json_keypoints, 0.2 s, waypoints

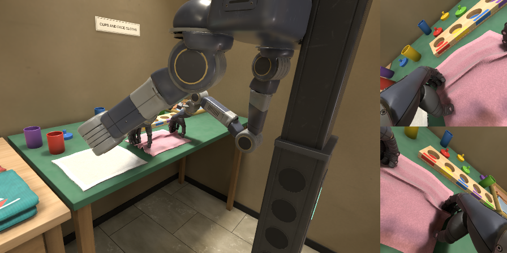R 489 -188 19, -5 5 -100, 100 -1 -5, 57, tips 15 10 124, 21 83 126, 4 82 125, -13 84 122, -28 86 109. L 509 13 19, -5 -4 -100, -100 0 5, 57, tips 15 -10 124, 21 -83 125, 4 -81 125, -13 -84 122, -28 -86 109. Base. Camera -192 569 417, 59 -74 -33, -77 -64 7
{"right": {"points": [495.3, -193.6, 139.0, 450.7, -187.9, 21.2, 527.9, -188.3, 17.3], "thumb": [15.0, 10.5, 124.4], "index": [20.8, 83.2, 125.6], "middle": [4.4, 82.4, 125.1], "ring": [-12.8, 83.8, 121.7], "little": [-27.9, 85.6, 109.1]}, "left": {"points": [515.6, 18.2, 138.7, 470.7, 13.2, 21.1, 547.5, 13.1, 17.0], "thumb": [14.9, -10.2, 124.3], "index": [21.0, -83.4, 124.8], "middle": [3.8, -80.8, 124.7], "ring": [-12.7, -83.7, 121.9], "little": [-27.6, -86.1, 108.9]}, "base": [0.0, 0.0, 0.000]}

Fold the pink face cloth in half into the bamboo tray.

{"right": {"points": [495.9, -193.8, 138.9, 451.5, -187.9, 21.3, 527.0, -188.3, 17.1], "thumb": [15.1, 10.5, 124.4], "index": [20.4, 82.9, 125.5], "middle": [3.7, 80.6, 125.3], "ring": [-12.7, 84.0, 121.7], "little": [-27.8, 85.6, 109.1]}, "left": {"points": [515.5, 18.2, 138.7, 470.5, 13.2, 21.1, 547.8, 13.1, 17.0], "thumb": [14.9, -9.9, 124.0], "index": [21.1, -83.7, 124.9], "middle": [3.5, -84.1, 125.8], "ring": [-12.7, -83.9, 122.0], "little": [-27.8, -85.3, 109.6]}, "base": [-0.5, 0.5, 0.000]}
